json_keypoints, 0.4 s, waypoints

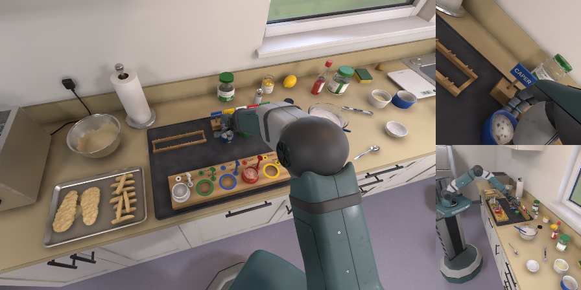R 444 546 41, 0 0 -100, 60 80 0, 52, tips 15 10 124, 24 77 126, 6 77 126. Base. Head 40 55. Camera -4 220 738, 44 37 -82, 64 -77 0
{"arm": {"points": [444.5, 545.4, 160.9, 423.0, 517.1, 40.7, 466.0, 574.8, 41.0], "thumb": [14.9, 10.2, 124.3], "index": [23.8, 77.1, 125.8], "middle": [6.5, 77.3, 125.8]}, "base": [0.0, 0.0, 0.000], "head": [0.696, 0.954]}

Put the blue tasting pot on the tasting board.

{"arm": {"points": [444.4, 545.8, 164.7, 428.0, 524.0, 44.6, 461.1, 568.3, 44.8], "thumb": [16.0, 22.5, 123.1], "index": [23.5, 71.1, 124.4], "middle": [6.5, 72.2, 124.0]}}
